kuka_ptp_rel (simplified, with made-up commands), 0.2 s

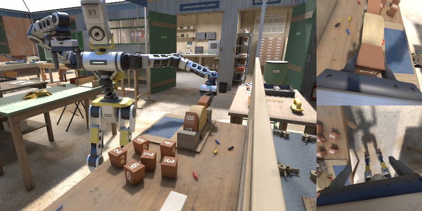R joints 124 8 -96 74 -57 98 -114, 427 9 409, 0 0 -100, 0 -100 0, 110. L joints 89 133 -116 58 -29 81 68, 29 669 145, 66 -24 -71, -34 -94 0, 58. Torso joints 460. Base. Camera 1284 630 507, -93 -20 -30, -20 98 -1

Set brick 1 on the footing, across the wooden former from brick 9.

R: PTP_REL {A1 0.03, A2 0.01, A3 0.01, A4 0.05, A5 0.01, A6 -0.01, A7 0.04}
L: PTP_REL {A1 2.46, A2 1.66, A3 -2.06, A4 0.56, A5 0.93, A6 -2.83, A7 0.61}
L: GRIP(47.6)
